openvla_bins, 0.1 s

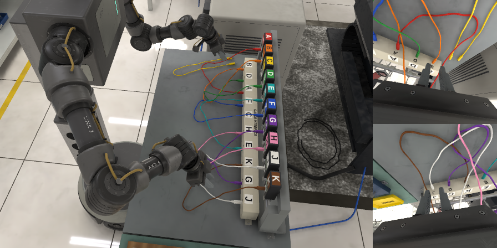R 83 201 1145, 50 56 67, 11 -80 59, 22. L 172 -319 1525, 48 46 75, -15 -80 59, 22. Base. Camera 1178, 1 -59 -81

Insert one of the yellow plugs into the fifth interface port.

128 128 128 128 128 128 50 127 118 138 128 126 126 51 128 128 128
